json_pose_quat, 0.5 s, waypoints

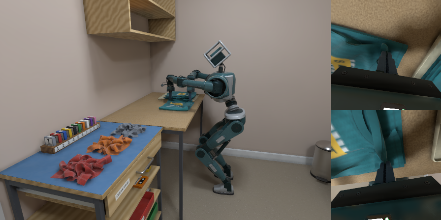R 314 -84 851, 0 8 -100, -2 -100 -8, 3. L 518 -87 854, 0 8 -100, 0 -100 -8, 4. Base. Camera -24 1881 1303, 28 -92 -27, -96 -28 -2
{"right": {"position": [0.314, -0.084, 0.851], "rotation": [0.040, -0.999, 0.008, 0.002], "gripper": 0.003}, "left": {"position": [0.518, -0.087, 0.854], "rotation": [0.039, -0.999, 0.001, 0.001], "gripper": 0.004}, "base": [0.000, 0.000, 0.000]}

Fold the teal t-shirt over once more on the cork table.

{"right": {"position": [0.313, -0.088, 0.845], "rotation": [0.039, -0.999, 0.009, 0.002], "gripper": 0.002}, "left": {"position": [0.521, -0.092, 0.848], "rotation": [0.040, -0.999, 0.001, 0.001], "gripper": 0.002}}
